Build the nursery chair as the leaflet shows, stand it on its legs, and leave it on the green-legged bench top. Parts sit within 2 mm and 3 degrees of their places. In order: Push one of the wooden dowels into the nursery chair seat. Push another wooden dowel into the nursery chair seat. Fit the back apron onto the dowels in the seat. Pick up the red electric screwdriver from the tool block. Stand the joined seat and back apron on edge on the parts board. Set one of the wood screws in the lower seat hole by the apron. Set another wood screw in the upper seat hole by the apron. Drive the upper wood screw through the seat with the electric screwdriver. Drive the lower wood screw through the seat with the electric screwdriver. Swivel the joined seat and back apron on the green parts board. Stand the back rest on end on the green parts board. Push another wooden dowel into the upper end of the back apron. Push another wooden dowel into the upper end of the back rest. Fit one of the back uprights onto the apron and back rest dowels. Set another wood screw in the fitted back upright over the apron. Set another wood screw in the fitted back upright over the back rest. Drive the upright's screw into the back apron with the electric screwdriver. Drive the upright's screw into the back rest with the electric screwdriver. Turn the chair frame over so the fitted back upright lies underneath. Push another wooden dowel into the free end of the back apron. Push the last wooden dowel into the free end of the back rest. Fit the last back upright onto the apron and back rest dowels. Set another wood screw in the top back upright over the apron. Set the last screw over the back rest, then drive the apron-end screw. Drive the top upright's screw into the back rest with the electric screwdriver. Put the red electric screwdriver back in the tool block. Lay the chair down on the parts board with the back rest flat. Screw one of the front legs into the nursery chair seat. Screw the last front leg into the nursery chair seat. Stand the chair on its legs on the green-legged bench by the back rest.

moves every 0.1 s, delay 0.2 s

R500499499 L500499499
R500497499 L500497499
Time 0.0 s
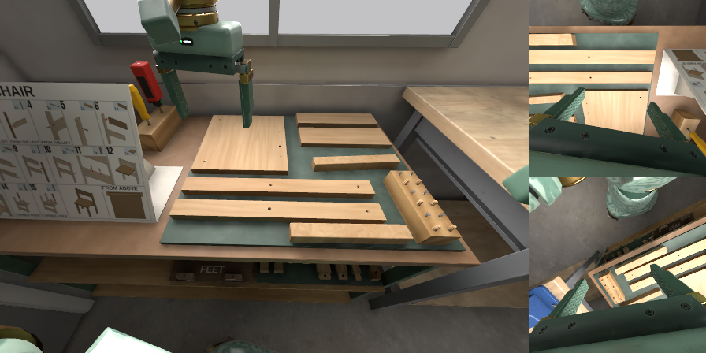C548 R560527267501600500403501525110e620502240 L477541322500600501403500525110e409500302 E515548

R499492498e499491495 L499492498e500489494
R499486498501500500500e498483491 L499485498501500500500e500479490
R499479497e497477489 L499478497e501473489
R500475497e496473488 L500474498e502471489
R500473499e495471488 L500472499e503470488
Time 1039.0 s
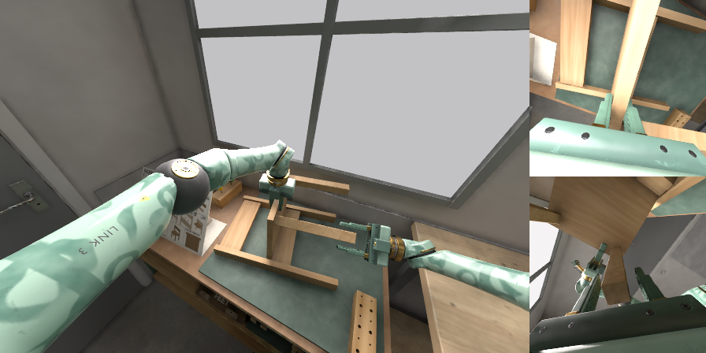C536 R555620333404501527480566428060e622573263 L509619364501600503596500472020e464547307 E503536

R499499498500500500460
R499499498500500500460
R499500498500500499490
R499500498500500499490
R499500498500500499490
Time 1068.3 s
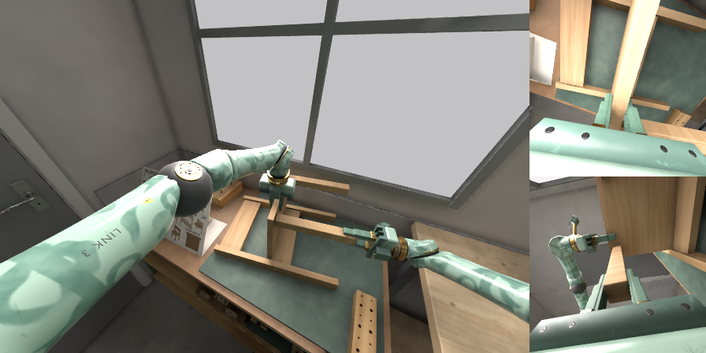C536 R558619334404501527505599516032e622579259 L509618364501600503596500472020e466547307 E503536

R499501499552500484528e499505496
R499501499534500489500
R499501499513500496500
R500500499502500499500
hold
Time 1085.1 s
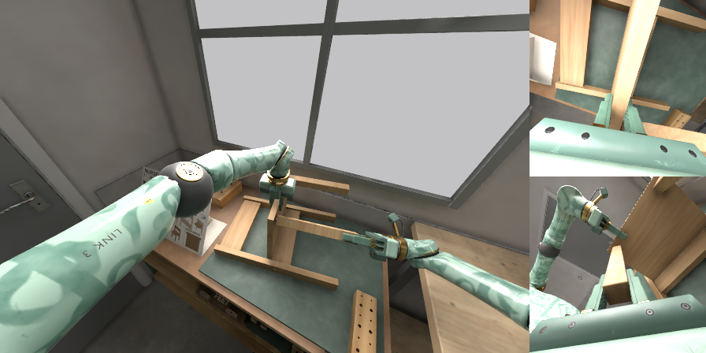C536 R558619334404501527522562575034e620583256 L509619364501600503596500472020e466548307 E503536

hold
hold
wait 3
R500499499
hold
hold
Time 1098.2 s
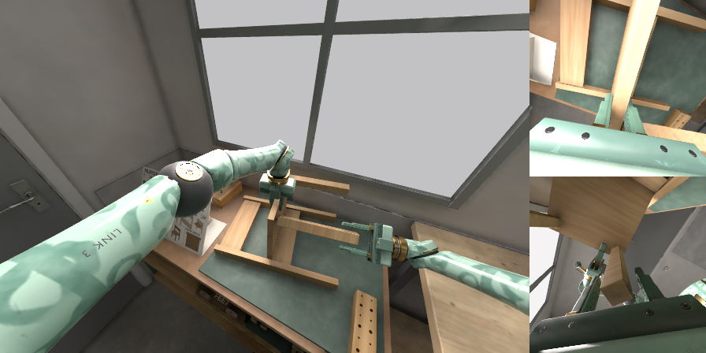C536 R558619333404500527477552418060e622575262 L509618364501600503596500472020e466547307 E503536

R500499501444500517500
R500499501443500517500
R500500500443500517500
R500500500443500517500
R499500500443500517500
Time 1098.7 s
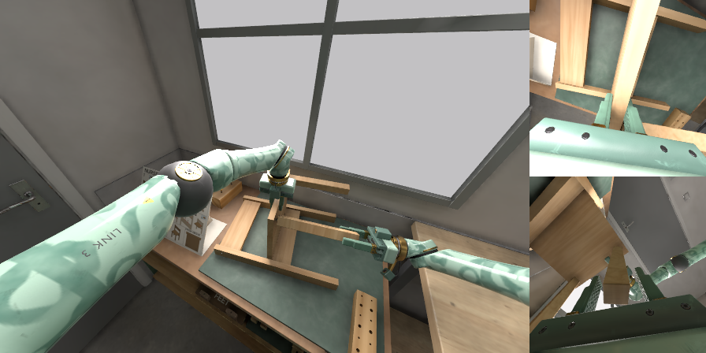C536 R558619333404501527476450416060e623570265 L509618364501600503596500472020e466547307 E503536

R500499500444500517500e498490509
R500499500444500517500
R500500501444500517500
R499500500447500516460
R500500500466500510460
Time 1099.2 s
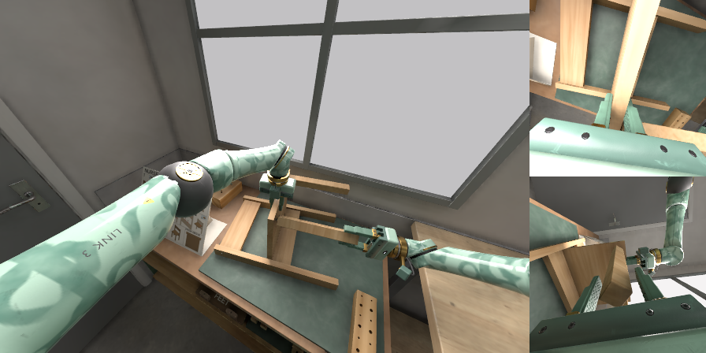C536 R558619333404501527500400502060e622566269 L509619364501600503596500472020e466548307 E503536

R500499500487500504461
hold
R500499500504500499500
R500500500523500493500
R500500500544500487500
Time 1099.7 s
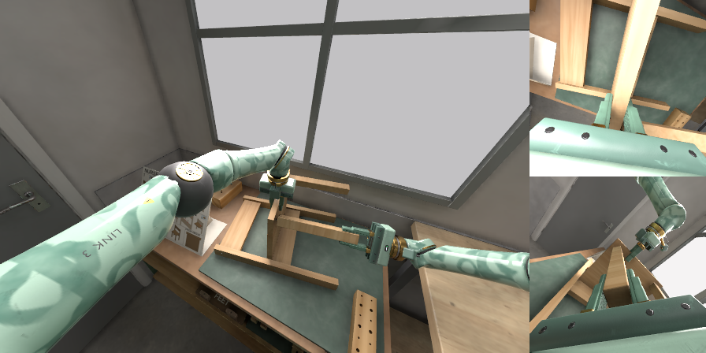C536 R558619333404501527513415551032e621564271 L509618365501600503596500472020e466548307 E503536

R500500500555500484500e501507494
R500500500557500483500
R500499500557500483500
R500499500557500483500
R500499500556500483500
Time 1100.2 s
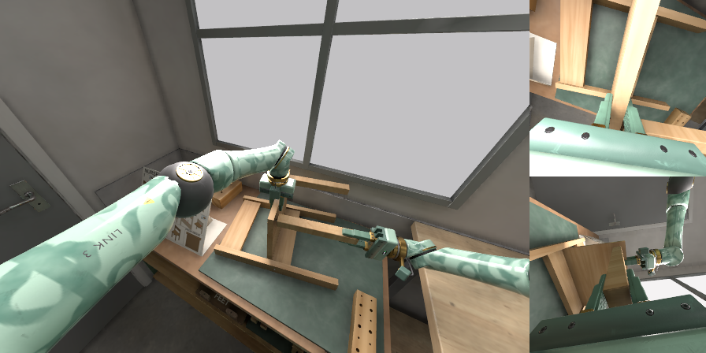C536 R558620333404501527494402481032e622567268 L509619365501600503596500472020e466548307 E503536

R500499500556500483500
R500500500557500483500
R500500500557499483500
R500500500556499483500e500506496
R500499499556500483500
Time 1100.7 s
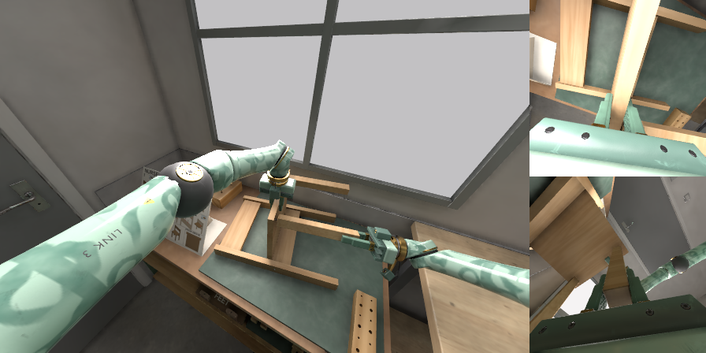C536 R558619333404501527474471408032e622572264 L509619365501600503596500472020e466548307 E503536

R500499499557500483500
R500500499557499483500
R500500499557499483500
R500500498556499483500
R500500498556499483500e499505495
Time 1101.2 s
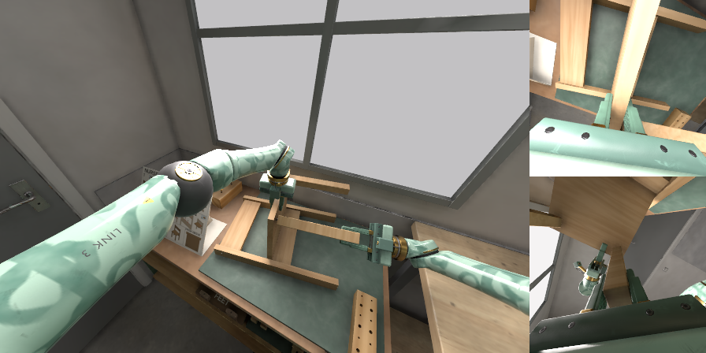C536 R558619334404501527481570431032e622576261 L509618364501600503596500472020e466547307 E503536

R500500498556499483500
R500500499556499483500
R500501498557499483500
R500501498557499483500
R500501498553499484534
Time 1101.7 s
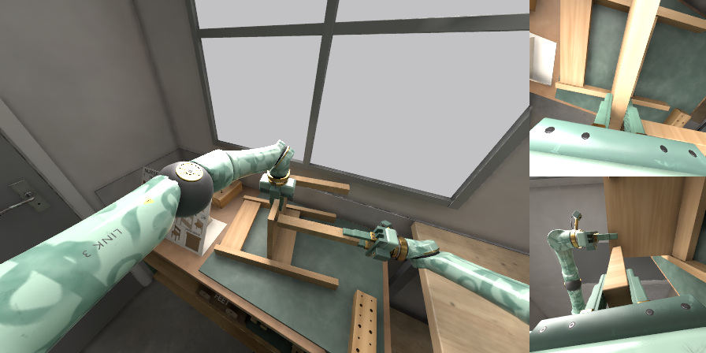C536 R558619334404501527508596526032e622580258 L509619364501600503596500472020e466548307 E503536

R500500499533499489500
R500500499513499496500
hold
hold
R499500500499500500500
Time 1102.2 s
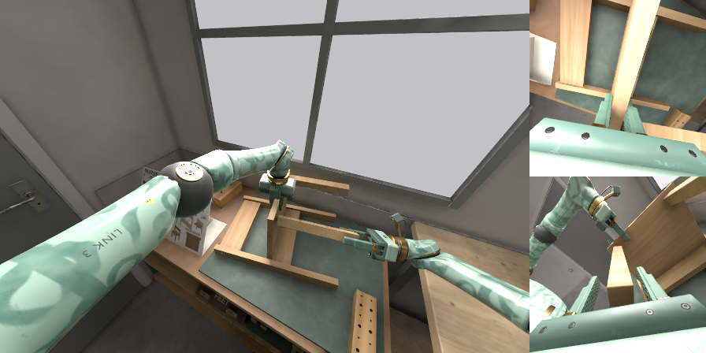C536 R558619333404501527524552582066e620584256 L509619365501600503596500472020e466548307 E503536

hold
R500500500
hold
R500500500496500501500
R500500500477500507500e503493504
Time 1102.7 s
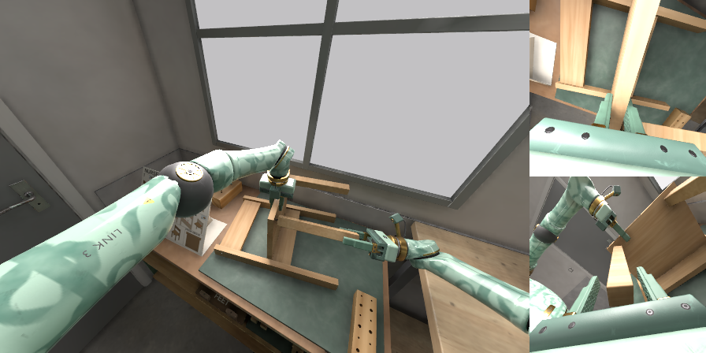C536 R558619333404501527524552582066e620584256 L509619364501600503596500472020e466548307 E503536

R500500500457500513500
R501499500446500516500
R500499500443500517500
R500499500443500516500
R500500501444500516500
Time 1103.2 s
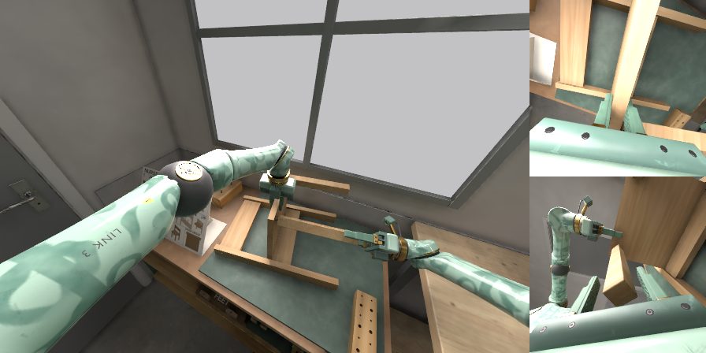C536 R558619333404501527510593535066e621581258 L509618364501600503596500472020e466547307 E503536

R500500500444501517500
R500500500443501517500e502490507
R500499500443500517500
R500499501443500517500
R500500500443500517500
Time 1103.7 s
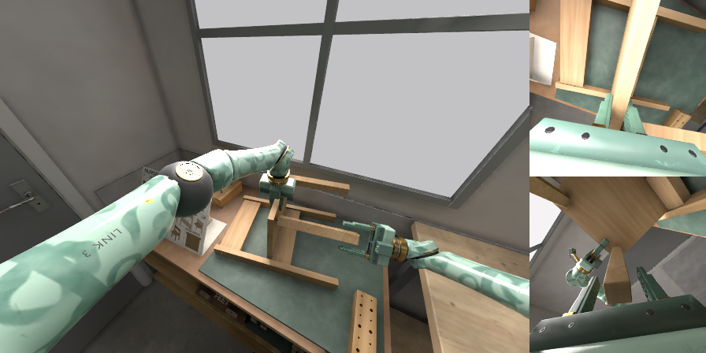C536 R558619333404501527483577438066e622577260 L509618365501600503596500472020e466548307 E503536

R500500500444500517500
R500500500444500517500
R500500500444500517500
R500499500443500517500e500488509
R500499500443499517500
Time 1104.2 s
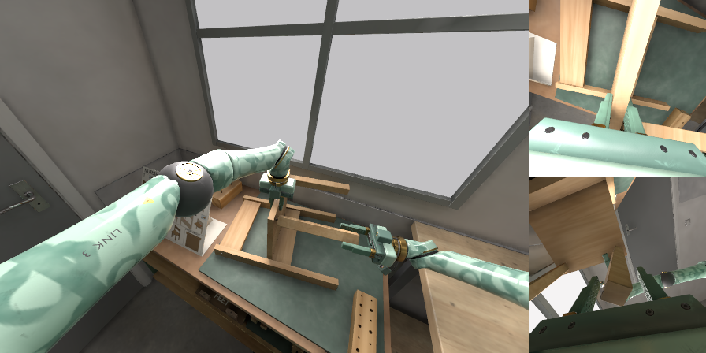C536 R558619333404500527473480406066e623573263 L509618364501600503596500472020e466548307 E503536

R499499501444499517500
R499500500444500517500
R500500500443500517500
R500500500444500517500
R500500501444500517500
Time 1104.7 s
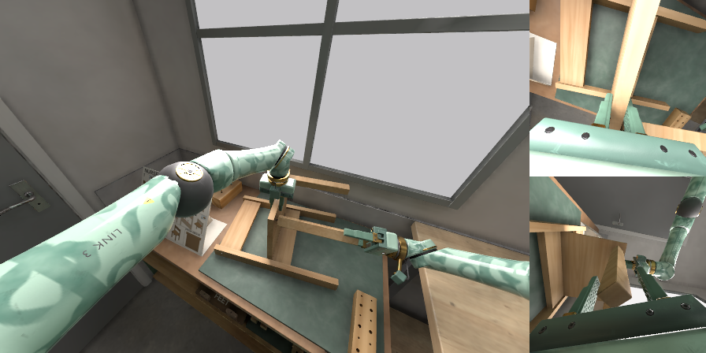C536 R558619333404501527491404472066e622568268 L509619364501600503596500472020e466548307 E503536

R500500500447500516460e497490510
R500500500466500510460
R500499500487500504460
R499499500498500501465
R499499500504500499500
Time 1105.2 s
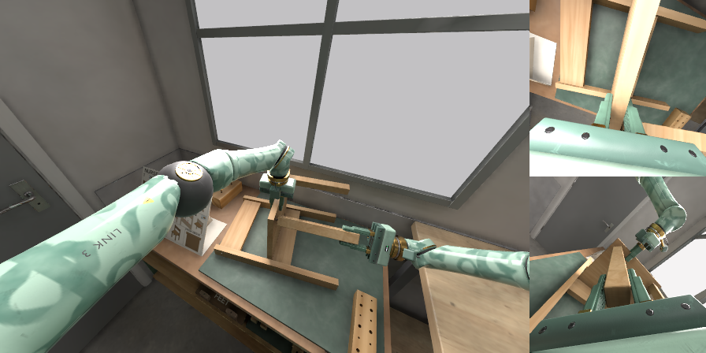C536 R558619333404501527513415551032e621564272 L509618364501600503596500472020e466547307 E503536

R500499500523500493500
R500499500544500487500
R500500500555500484500
R500500500557500483500
R500500500557500483500
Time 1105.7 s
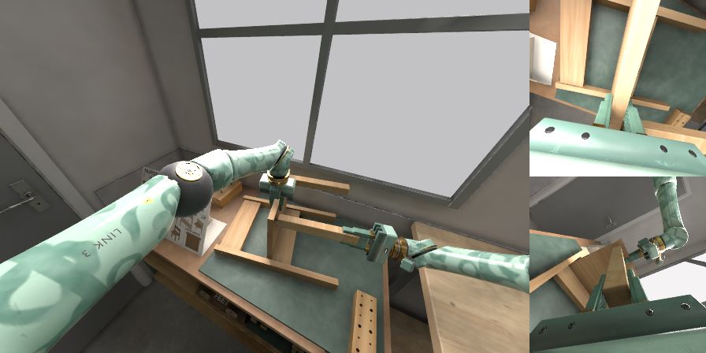C536 R558619333404501527502401512032e622565270 L509618364501600503596500472020e466547307 E503536

R500499500556500483500
R500499500556500483500
R499500500557500483500e500506495
R499500499557500483500
R499500499556500483500
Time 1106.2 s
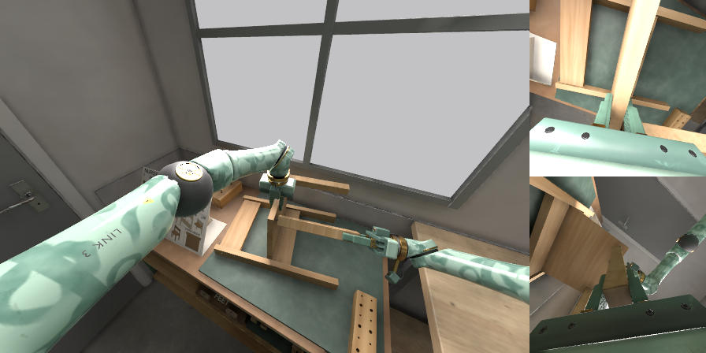C536 R558619333404501527477442422032e623570265 L509618364501600503596500472020e466547307 E503536

R500500500556500483500
R500500500557499483500
R500500500557499483500
R499500499557500483500
R499500499556500483500
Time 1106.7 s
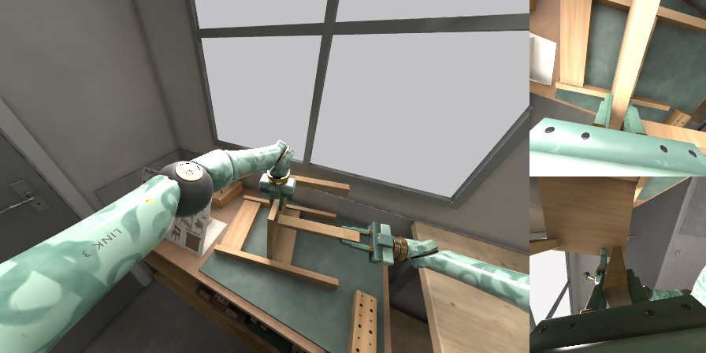C536 R558619333404501527476544414032e622574262 L509618364501600503596500472020e466547307 E503536

R499499499556500483500e500505496
R499500499556499483500
R499500499557499482500
R499500499557499483500
R499500499557499483500
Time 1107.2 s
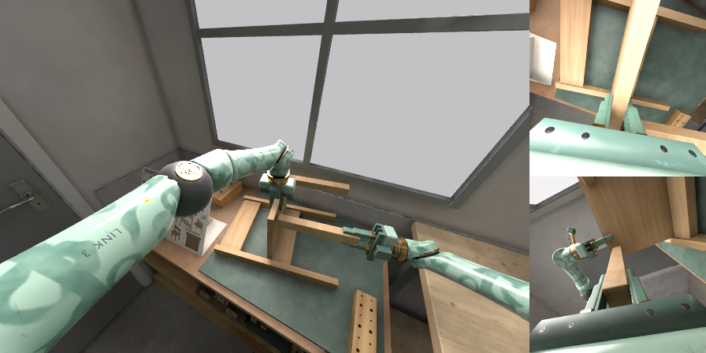C536 R558619333404501527499600495032e622578259 L509618364501600503596500472020e466547307 E503536

R499500499556499483500
R499500499552499484540
R499500499534499489540
R500500500513499496528
hold
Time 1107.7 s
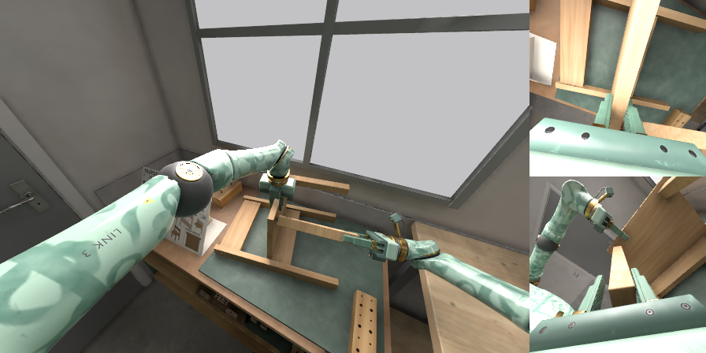C536 R558619333404501527523557579062e621583256 L509618364501600503596500472020e466547307 E503536

hold
hold
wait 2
R500504500501500502500
R500508500498500505500
R500507500478500510500e495501506
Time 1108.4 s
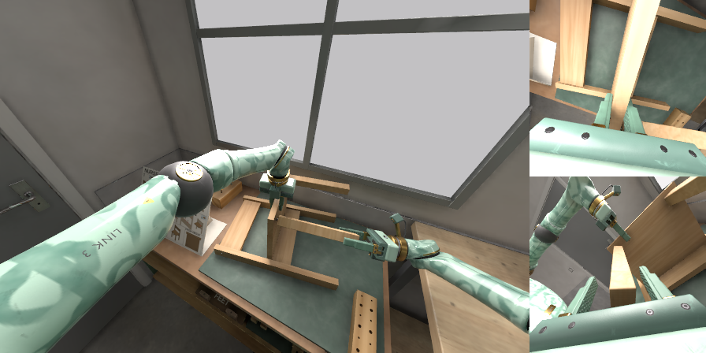C536 R558619333404501527523552582075e620584256 L509618364501600503596500472020e466547307 E503536

R500502500457499514500e501494507
R500499501446498516500
R500500500443498517500
R500499500443498517500
R500500500444498517500
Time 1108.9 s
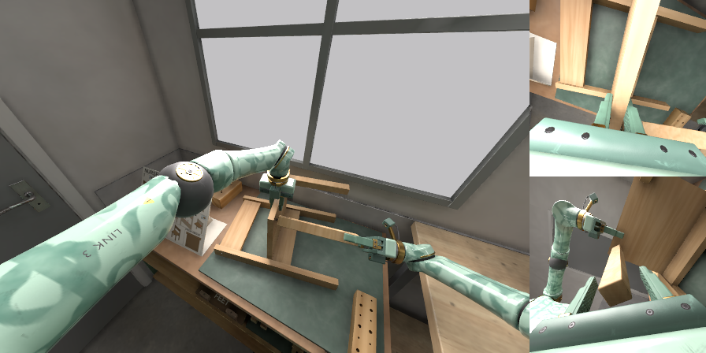C536 R557621333404497527510589545075e619584259 L509618365501600503596500472020e466548307 E503536

R500500500444497517500
R500500500443497517500e502490508
R500499501443497516500
R500499500444498516500
R500499500444498517500
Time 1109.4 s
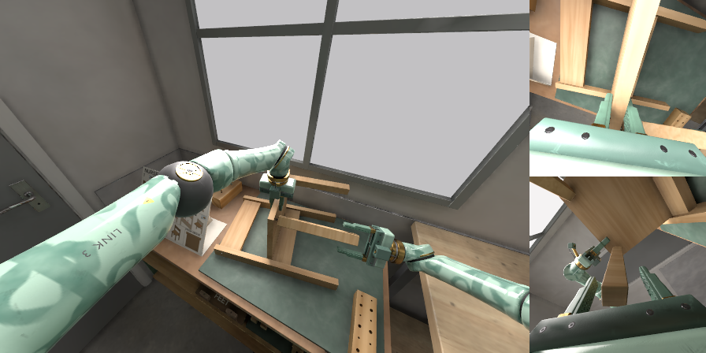C536 R558621333404496527482583447075e620580261 L509618364501600503596500472020e466547307 E503536

R500500500443498517500
R500500501443497517500
R500500500444497517500e499490509
R500499500444497517500
R500499500444498517500
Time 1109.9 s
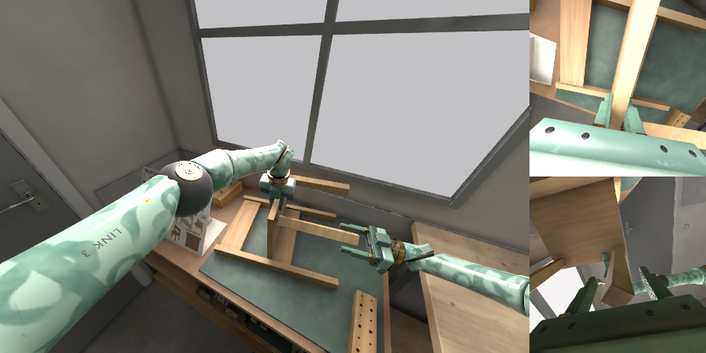C536 R558621333404496527473490404075e621576264 L509618364501600503596500472020e466547307 E503536

R500500500444498517500
R500500500444497517500
R500500501444497517500
R499500501443497517500e497490510
R499500500443497517500
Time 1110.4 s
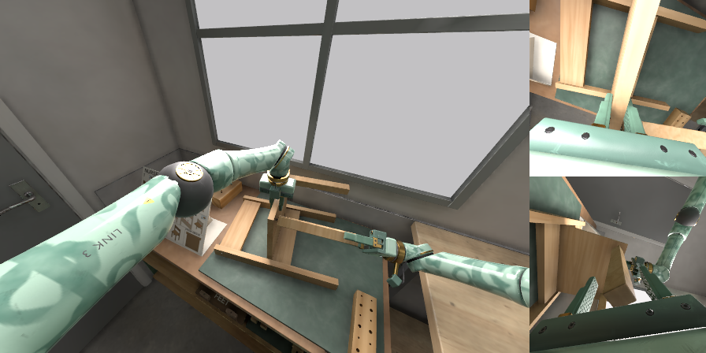C536 R558622333404496527492408461075e620571268 L509619365501600503596500472020e466548307 E503536

R500499500447498516460
R500500500466499510460
R500500500487499504460
R500500500498500501465
R500499500
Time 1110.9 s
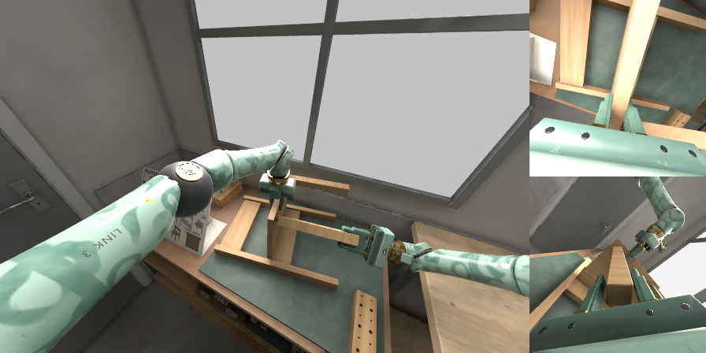C536 R558622333404497527517414548035e619567272 L509618364501600503596500472020e466548307 E503536

R500497500501500498500
R500495500500500497500
R499494500
R499495500503500497500
R499496500522500492500
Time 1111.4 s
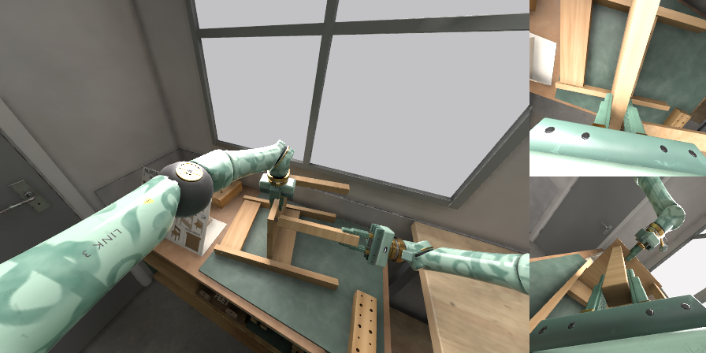C536 R558621333404499527515415550032e620566272 L509618365501600503596500472020e466548307 E503536

R499498500543500487500
R499499500554500484500e502507493
R500499500557500483500
R499500500557500483500
R499500500557500483500
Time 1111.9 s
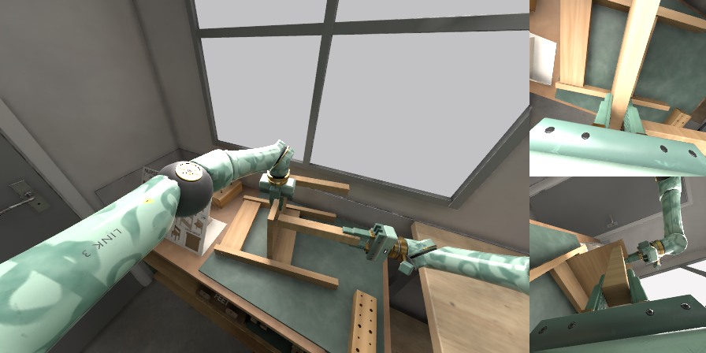C536 R558619333404501527499400502032e622566269 L509619365501600503596500472020e466548307 E503536

R499500500557500483500
R499500500556500483500
R499500499556500483500e501506494
R499500499556500483500
R499499500557499483500
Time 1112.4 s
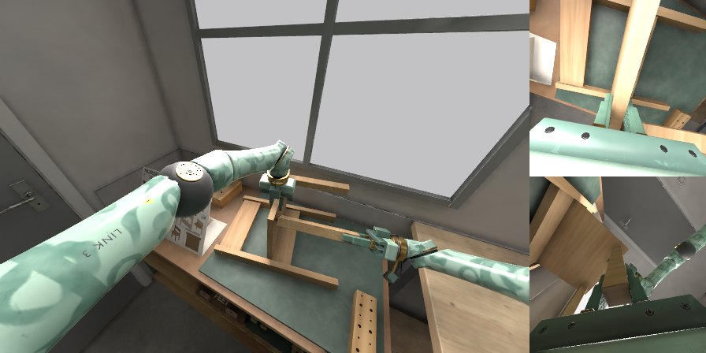C536 R558619333404500527476451416032e622571265 L509619365501600503596500472020e466548307 E503536

R500500500557499483500
R499500499557500483500
R499500499556500483500
R499500500556499483500
R499500500556499483500e498506497
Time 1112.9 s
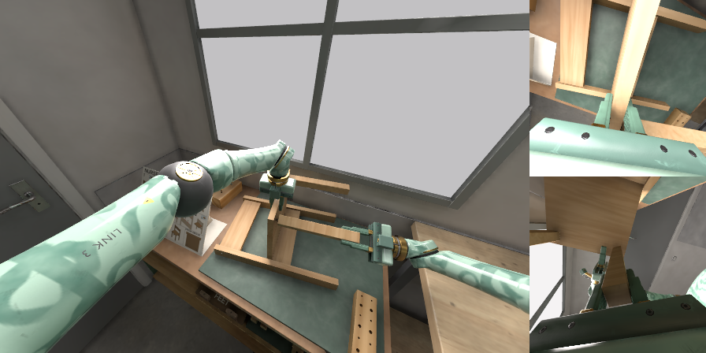C536 R558619333404500527477553418032e622575261 L509618364501600503596500472020e466548307 E503536

R499500499557500483500
R499500499557500483500
R499500499556499483500
R499500500556499483500
R499500499557499483500
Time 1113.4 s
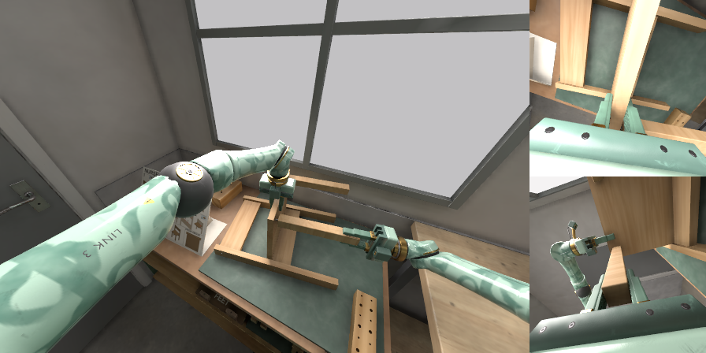C536 R558619333404501527502600506032e622579258 L509619365501600503596500472020e466548307 E503536

R499500499553499484500e498505497
R500500499534499490500
R502500499513499496500
hold
R504499498
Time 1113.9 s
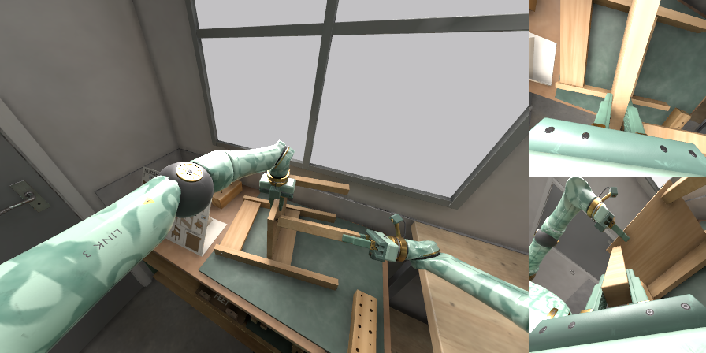C536 R558619333404501528524554581032e621583256 L509619365501600503596500472020e466548307 E503536

hold
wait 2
R501500499
R499500500496499501500
R499499500479499506500
R499499500460499512500
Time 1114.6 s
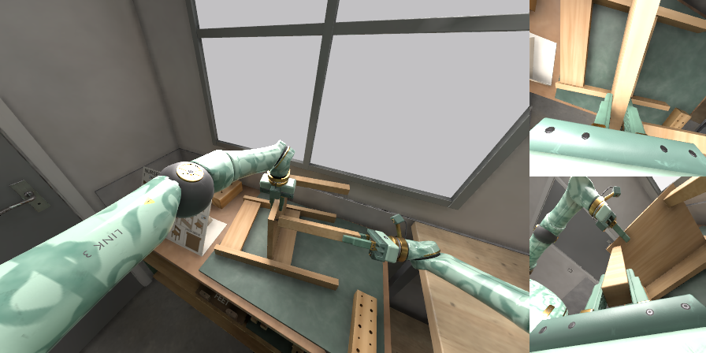C536 R558619333404501528524552582032e621583256 L509619364501600503596500472020e467548307 E503536

R499499500450499515500
R499499500448499515500
R499499500448499515500
R499500500448500515500e503490507
R499500500448500515500
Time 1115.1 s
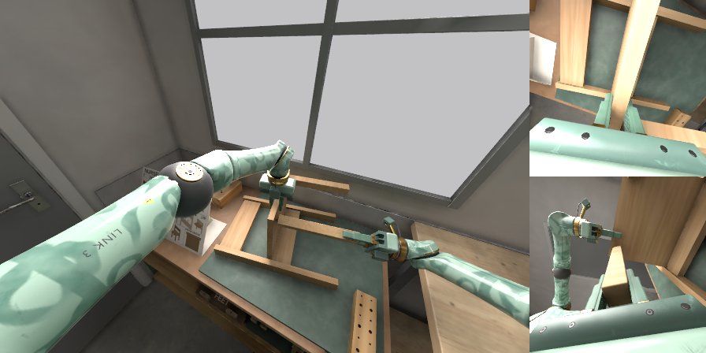C536 R558619333404501527509595531032e621581258 L509619365501600503596500472020e466548307 E503536

R500499500451499514540
R500499500468499509540
R500500500488500503535
hold
hold
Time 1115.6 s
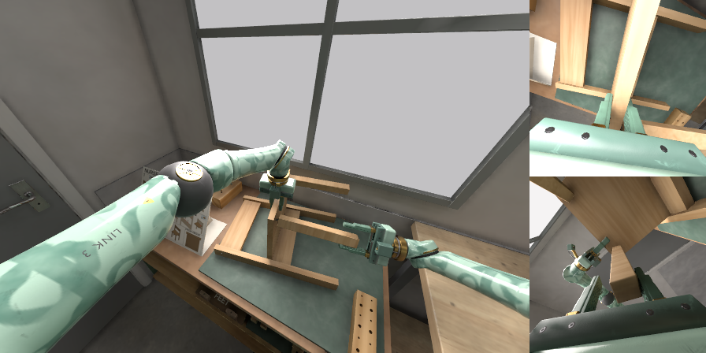C536 R558619333404500526487586450072e622577260 L509618364501600503596500472020e466548307 E503536

hold
hold
R500505500501500503500
R500509500498500506500
R499508500480499510500
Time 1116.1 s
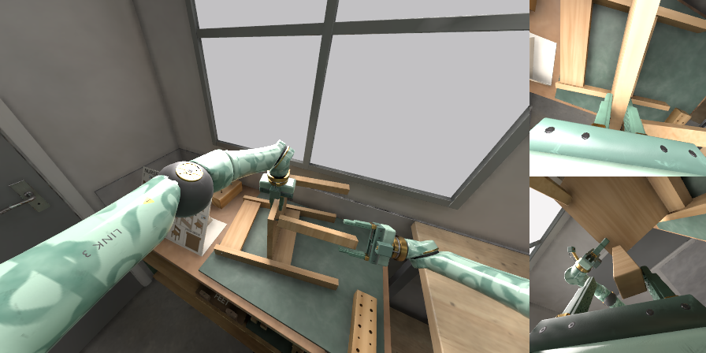C536 R558619333404501527487585449079e622577260 L509618364501600503596500472020e466548307 E503536

R499503500461498513500
R500500500451498515500
R500499500449498515500
R500499500448497516500e500490508
R500499501448497516500
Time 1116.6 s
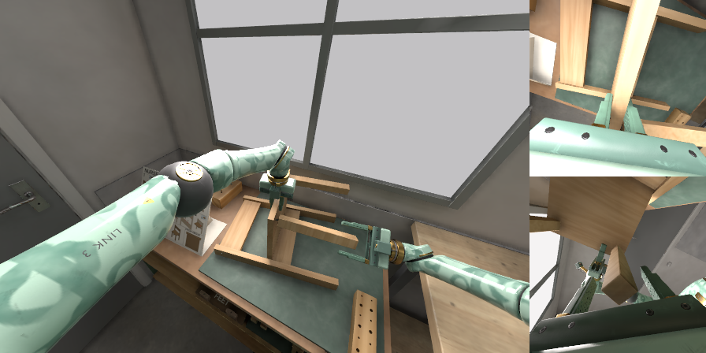C536 R558622333404495527475550417079e620579263 L509618364501600503596500472020e466548307 E503536

R500500501448497515500
R500500500448497515500
R500499500449497516500
R500500500449497516500
R499500500448497515500
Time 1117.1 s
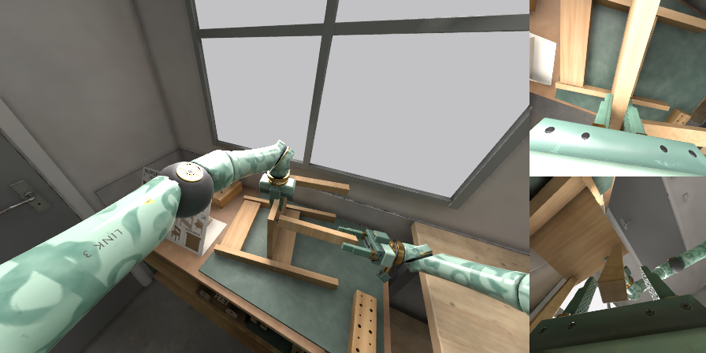C536 R558622333404496527478456413079e620575266 L509619365501600503596500472020e466548307 E503536

R500499500448497515500e499490509
R500499500448498516500
R500500501448498516500
R499500500449497515500
R500500500453497514500
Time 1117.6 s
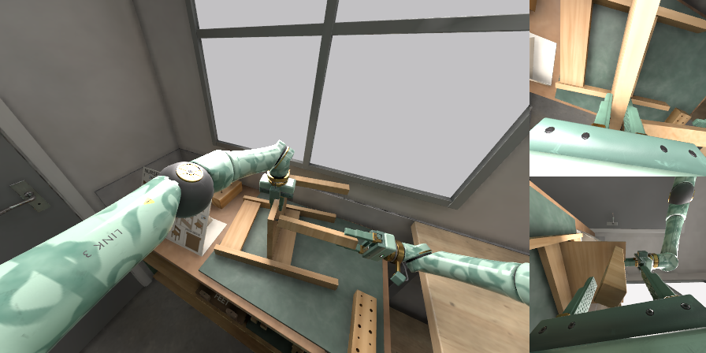C536 R558622333404496527501401487079e619570270 L509619365501600503596500472020e466548307 E503536

R500500500469498509500
R500500500488499504500
hold
R500500500501500500460
R500499500500500500460
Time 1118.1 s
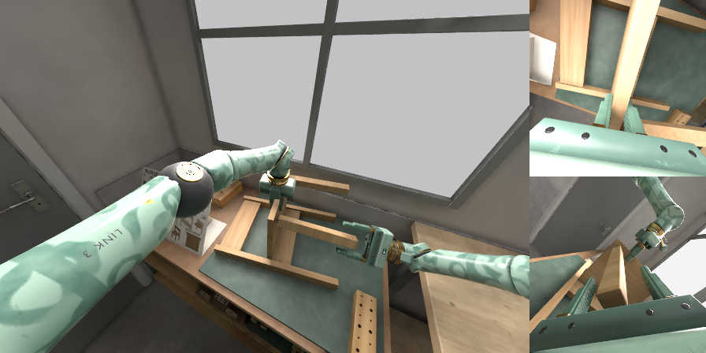C536 R558622333404496527517415550079e618568273 L509619365501600503596500472020e466548307 E503536

R500499500500500500460
R500499500500500500462
hold
R499497500500501499500
R499495500500501497500
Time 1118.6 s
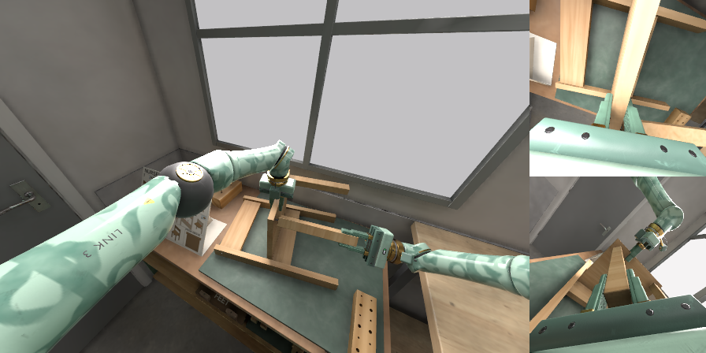C536 R558622333404496527517415550032e618568273 L509619365501600503596500472020e466548307 E503536

R499493501499500496500
R499494501499500497500
R499496500
hold
hold
